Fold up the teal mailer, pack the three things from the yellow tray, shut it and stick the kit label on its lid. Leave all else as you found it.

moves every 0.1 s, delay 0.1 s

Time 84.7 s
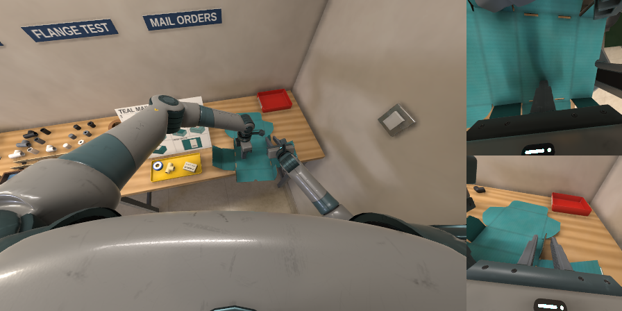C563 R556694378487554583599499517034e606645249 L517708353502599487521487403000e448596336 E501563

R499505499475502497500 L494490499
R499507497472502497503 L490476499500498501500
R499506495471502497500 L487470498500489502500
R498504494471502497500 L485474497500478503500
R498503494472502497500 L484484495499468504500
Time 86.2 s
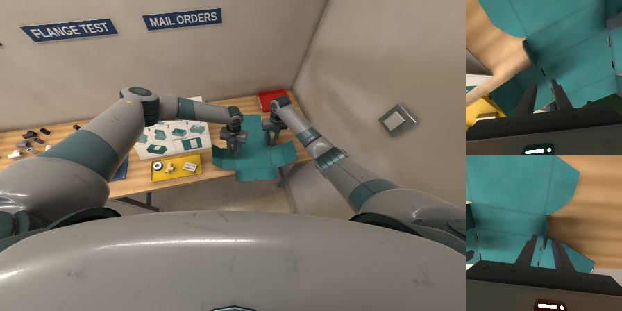C563 R556699372501596474600501507040e586622310 L503697356501599487600498494039e431591336 E501563

L499502512484486502500
R501499497498500499500 L499502512479494500500
L499503518483498499500
L499505527
L498505525497500500500
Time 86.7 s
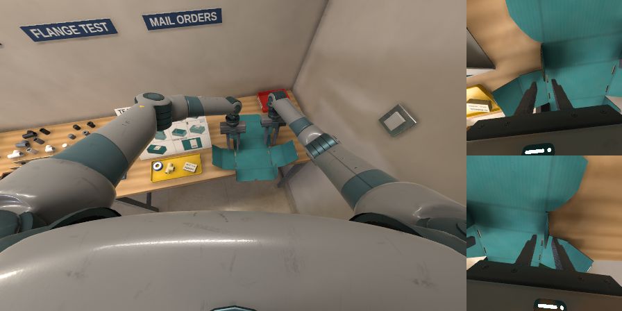C563 R556699371502594466600500506040e581620314 L502698363503594465600500507039e446596334 E501563

hold
hold
hold
hold
R499499499
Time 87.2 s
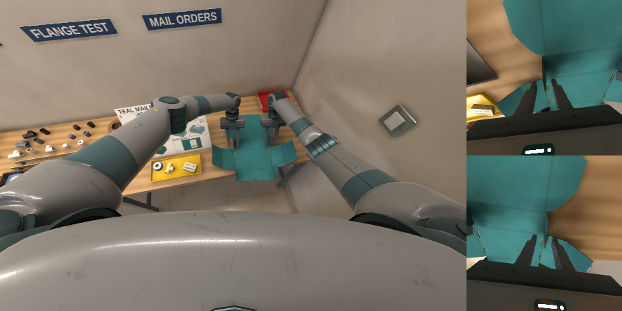C563 R556699371502594466600500506040e581620314 L502699368503593464600500507039e451597334 E501563

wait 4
R499499499
hold
hold
R500497502497500500500 L502496502498501499500
R500495503495501500487 L505494504497502499488
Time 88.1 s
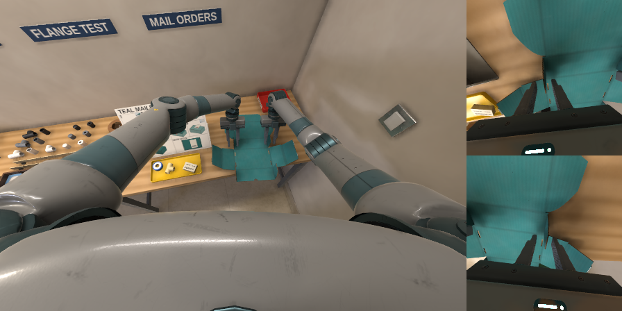C563 R556699371502594466600500506040e580619315 L502699368502593464600500507039e452597334 E501563

hold
R499498499499500500482 L502498499500501500471
hold
R498499497501500500492 L498499497501500500494
hold
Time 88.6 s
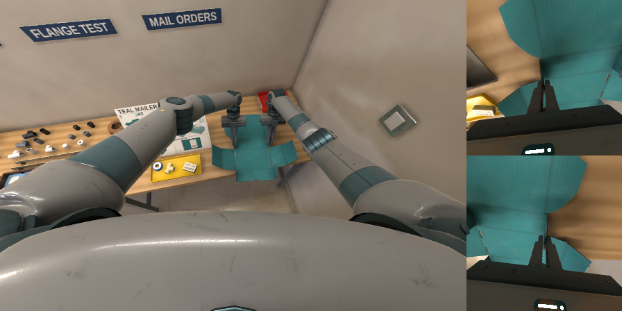C563 R556698372502593463600500506002e578617317 L503698369502593462600500505002e456597333 E501563

R499499500500499500500 L498499498500499500500
R497498506501496500500 L497499499501496500500
R495498513503493500500 L496498500503493500500
R493498516503492500500 L494498501504492500500
R493498515503492500500 L494498500503492500500
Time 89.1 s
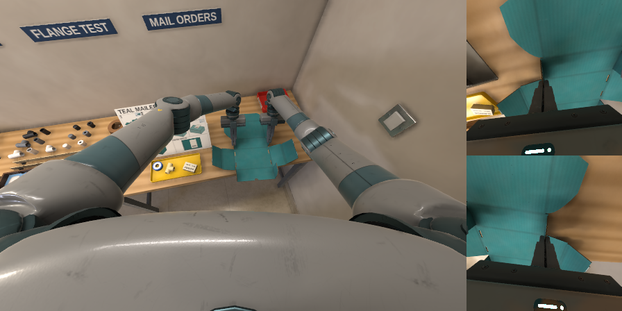C563 R554698376504594465599500513002e575614320 L502698370505593465599500512002e450596334 E501563

R494498514503493500500 L495498500503493500500
R495498512504494501500 L497498500504494501500
R498498506507496501500 L499498499507496502500e485493503
R500498498510499502500 L500498496510499502500
R502498491513501503500 L501498493513501503500
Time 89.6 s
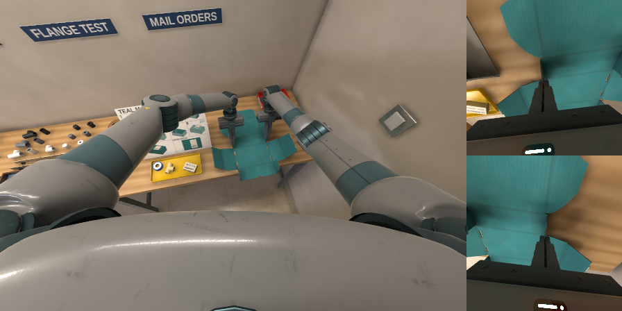C563 R553698381506596474598500521002e576615319 L501698370506596473598500521002e442594335 E501563

R503498489514501503500 L501498492515502503500
R502499490516501503500 L501499492516501504500
R502500491517501504500 L500500492517501504500
R501502492518500504500 L500501492518500504500e492490503
R502503492519500504500 L500502492519500503500e496493503
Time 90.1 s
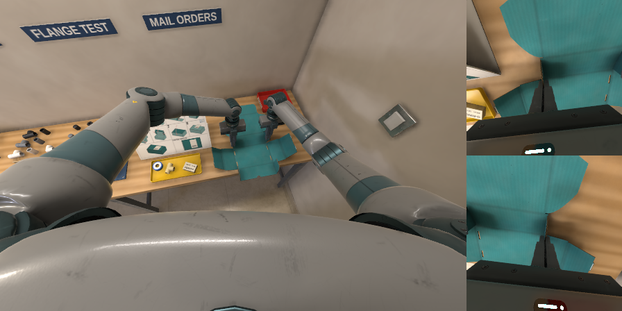C563 R553698378501600496598500519002e593627303 L502698367501600496598500519002e433589337 E501563

R501504492519500503500 L500503492518500504500
R502505491518500504500 L500504491518500504500
R501505492518500504500 L500505492517500504500
R502506492517500504500 L500505492517500504500
R501506492517501503500e518510464 L500505492517500504500
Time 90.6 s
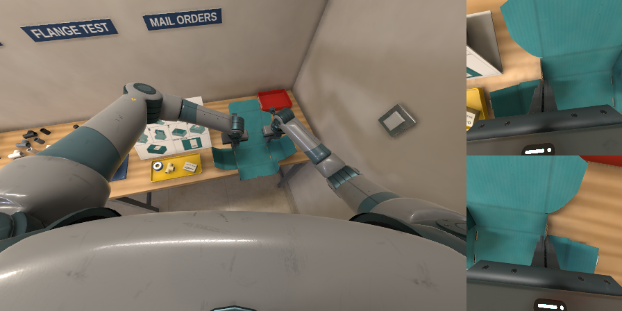C563 R554698375494596529598500520002e605635285 L502699365495596529598499519002e434589338 E501563

R501506492517501503500 L500506492517500504500
R501507492517500503500 L500506492517500504500e515515494
R501507493517500503500 L500506492516500504500
R501507493517500504500 L500507493516500504500
R501508494517500504500 L500507494516500504500
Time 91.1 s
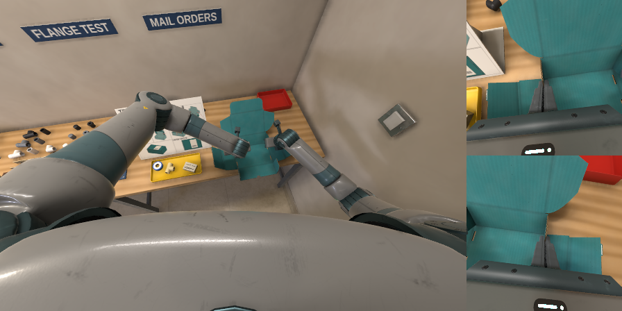C563 R554700372489583555598500519002e611639266 L503700362489583555598500519002e440597335 E501563

R501508494517500503500 L500507494516500503500
R501508495517501503500 L500507494517500503500e513531481
R501508495517501503500 L500508495517500503500e509536477
R500508496517500503500 L500508495516500503500e507539473
R500508496517500503500 L499508496516500503500e506539471
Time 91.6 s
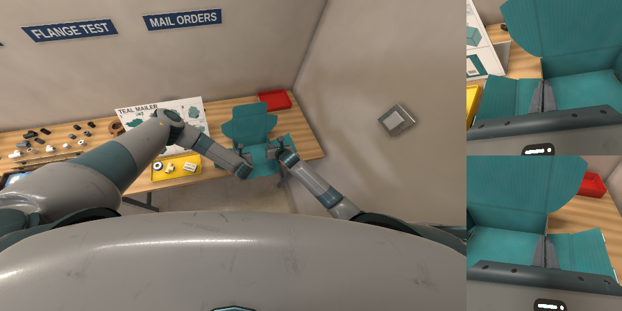C563 R555702371485562577598500519002e609644248 L503702360486563577598499519002e446611326 E501563

R499507496513500503500 L499507496513499503500e503532474
R499504497504500501500 L498504498504499501500e496519484
R499501500494500499500 L498501500494499499500e487503498
R498499503486500497500 L497499503486500497500
R498500503485500497500 L497499503485500497500
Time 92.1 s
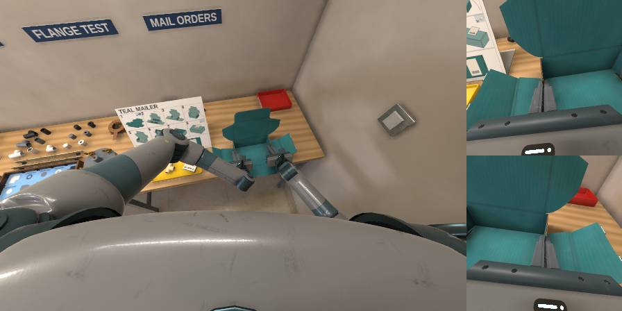C563 R555703371484556581598500519002e607645246 L504703360484557581598500519002e444618322 E501563

R499501501
L498502501
hold
R499503499498500500500
hold
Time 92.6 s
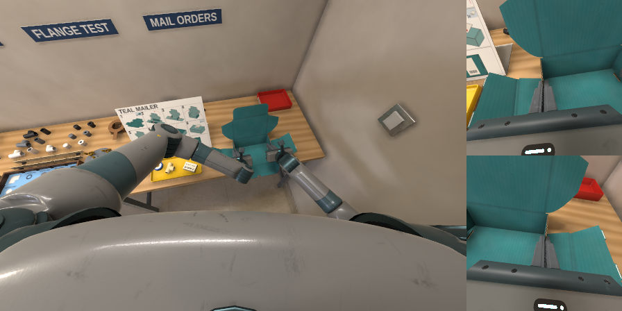C563 R555702371485565575598500519002e610644250 L504702360486564575598500519002e442616323 E501563

hold
hold
L498503500498500500520
hold
hold
hold
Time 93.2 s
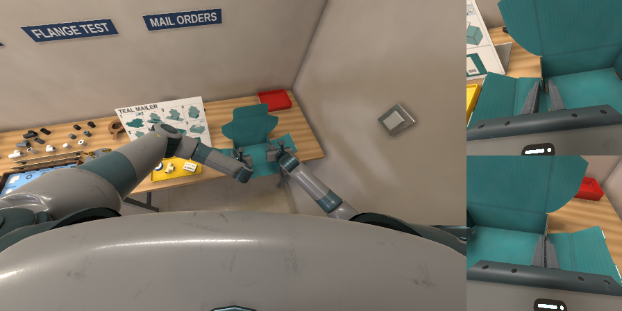C563 R555702371485565575598500519002e610643250 L503703360486565574598500519022e441616323 E501563

L499495498494501499500
R499503499498500500500 L500487495483504498500e482476517
R499503499497500500500 L500480493471506498500e471461526
R499503499496500499500 L500478491462509497500e468452529
R499503499495500499500 L500480491457510497500
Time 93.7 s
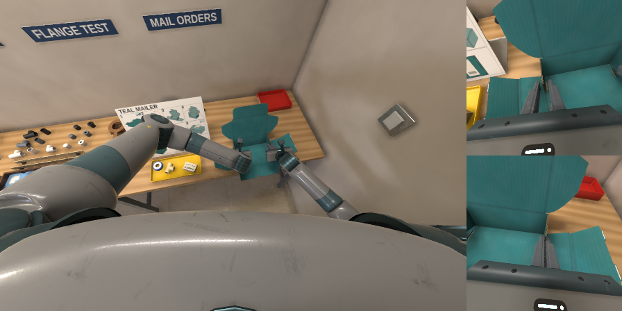C563 R555702371486566573598500519002e610643251 L503697358492588548599503511022e433605330 E501563

R499503499 L501480491456512497500
R499503499496500500500 L503479492462517498500
L503478492475528499500
L503479493486538499504e494472511
L501480493493544499500e495473510
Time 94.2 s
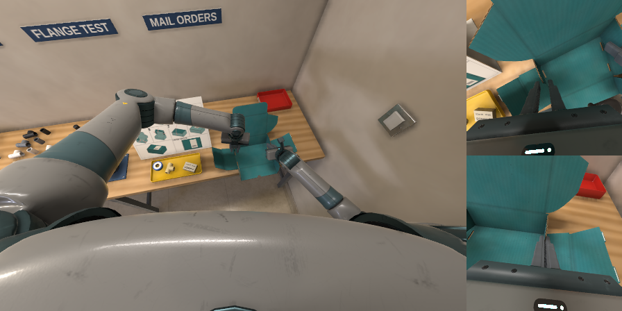C563 R555701371486568572598500519002e611642252 L504689355501600508597501478025e426589337 E501563

L499481495495545500515
L498481496495545500500
L498484498495545500514
L497490502495545500500
L497500505495545500508e509491504
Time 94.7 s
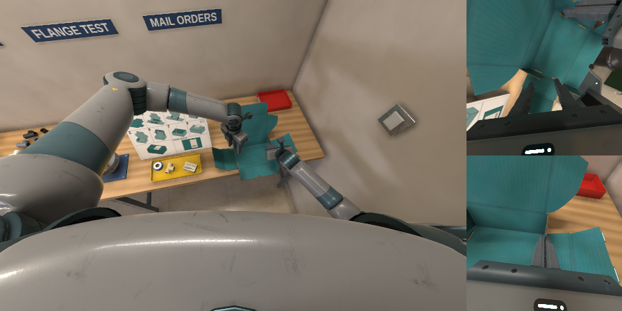C563 R555702371486568572598500519002e611642253 L504682354503600498555496416062e425579341 E501563

L498510508496544500500e514497503
L498515507497536500500
L498515504498522500500
L499513501
L499511500
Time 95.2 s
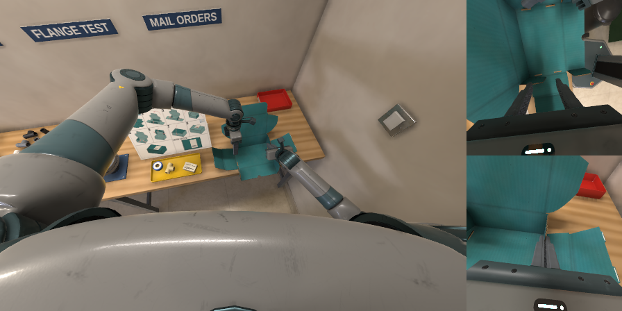C563 R555701371486568572598500519002e611642252 L503688356501600492518492402062e430580341 E501563

L499509499
L499505500
hold
L499504499
hold
hold
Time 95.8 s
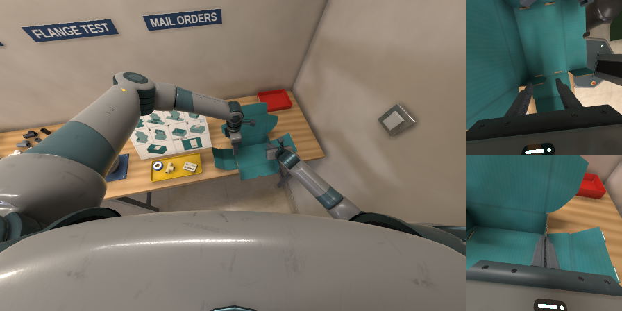C563 R555702371486568572598500519002e611643253 L504689357502600493518493402062e431581341 E501563

hold
R499504499498500500520
hold
R499503499
hold
R501490495500499499500
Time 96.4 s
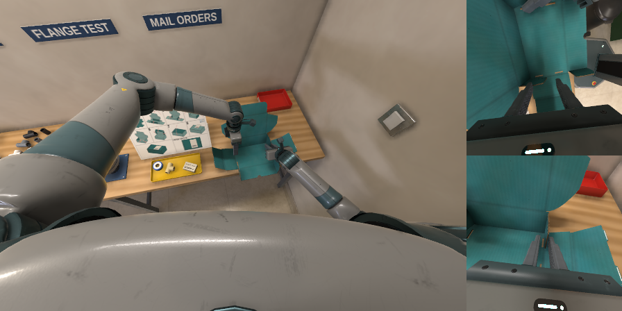C563 R555703371486569571598500519022e611642253 L504689357502600494518494402062e430581341 E501563

R503474485500498498500
R504461476501494493500
R504456470503486486500
R504460466504479479500
R504465463504475475500e544469502
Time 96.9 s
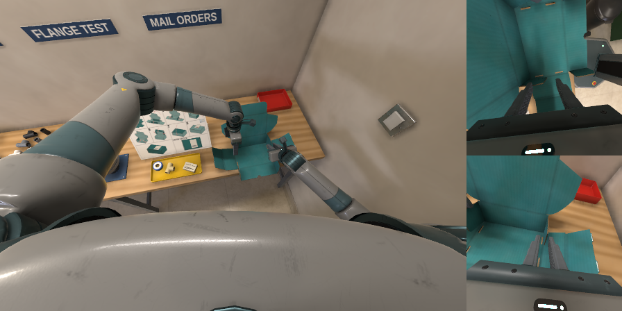C563 R557688361486570571593485533022e622636250 L504689357502600494518494402062e430581341 E501563

R503470459504474474504
R503475455505473473500 L498504498
R501483452505473474510
R498491451505474474500
R492502454504474474509
